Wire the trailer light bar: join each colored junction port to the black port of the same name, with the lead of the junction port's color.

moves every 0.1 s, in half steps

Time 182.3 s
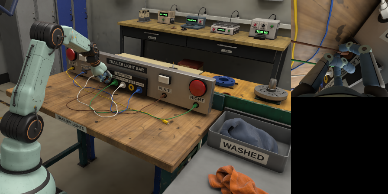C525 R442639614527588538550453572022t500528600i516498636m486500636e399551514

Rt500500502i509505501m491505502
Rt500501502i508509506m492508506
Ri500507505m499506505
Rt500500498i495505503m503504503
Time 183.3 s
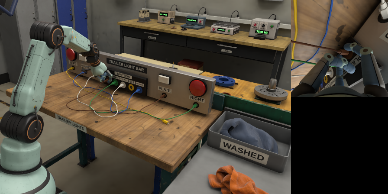C525 R442639614527588539550453572033t500528599i520511646m481511646e399551514

R492484486t500500502
R492470471500498500500t500500502
R508464448500490500500
R530470430498482501500
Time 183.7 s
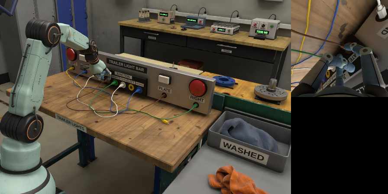C525 R440634610527588539549453573033t500528602i520511646m480511646e397547507

R558482418496474502500
R580494413496466502500
R589498409496464502500
R589500409498464501500
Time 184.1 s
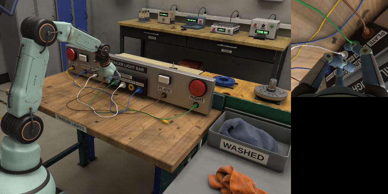C525 R456631589515589542530455584033t500528602i520511646m480511646e398544499

R591500408498462501500
R590500410496462500500
R590500410496464500500
R590502410497464499500
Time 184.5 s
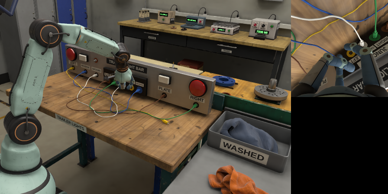C525 R473631572504590543509457590033t500528602i520511646m480511646e405546498

R590502410497464497500
R588502411497464497500
R590500410495462498500
R590500410495464498500
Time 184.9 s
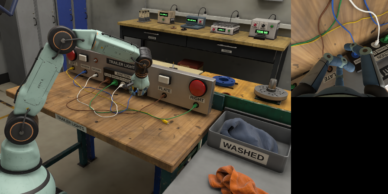C525 R495631549491591540481459589033t500528602i520511646m480511646e420553498

R590502410497464499500
R588504411497464499500
R590510410497466497500
R587514414497470497500
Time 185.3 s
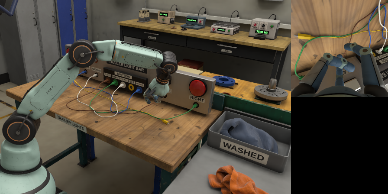C525 R511631532483592535460460583033t500528602i520511646m480511646e440565494

R574518424497474499500
R560520439499480498500
R544518457499486498500
R529514472499492498500
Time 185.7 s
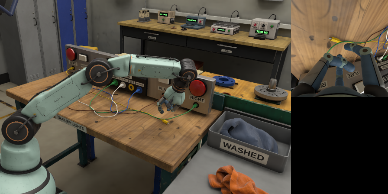C525 R527636515477592530445462574033t500528602i520511646m480511646e455581488

R514508487
hold
R500500500500500500500
hold
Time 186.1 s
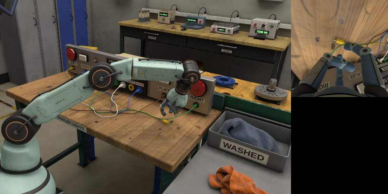C525 R529637514477593530443462573033t500528602i520511646m480511646e457583487

hold
hold
R498480501500506500500
R498464501500516500500
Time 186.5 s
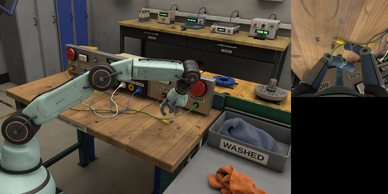C525 R529636514477593530444462574033t500528602i520511646m480511646e457583487

R498472501500530500500
R498490501500544500500
R496498502500554500500
R495498502502560499500
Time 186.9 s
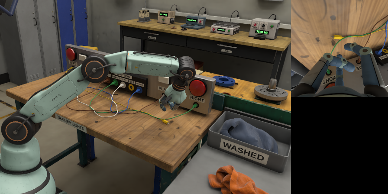C525 R529632514488593536470462587033t500528602i520511646m480511646e450573487

R495498502502564499500
R495498502500564500500
R495500502500564500500
R495500504500564500500
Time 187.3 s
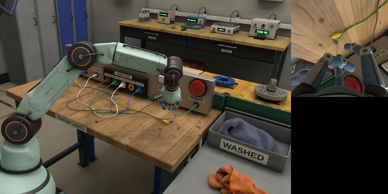C525 R528631515507592538514461591033t500528602i520511646m480511646e438562488

R493500505500562500500
R495500504500562500500
R495498504502564499500
R495498504502564499500
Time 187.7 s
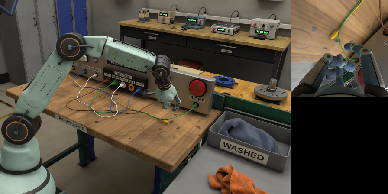C525 R528631516524592532554460574033t500528602i520511646m480511646e428555491

R493500505500564500500
R496500506500564500500
R496500506500564500500
R496500506500564500500
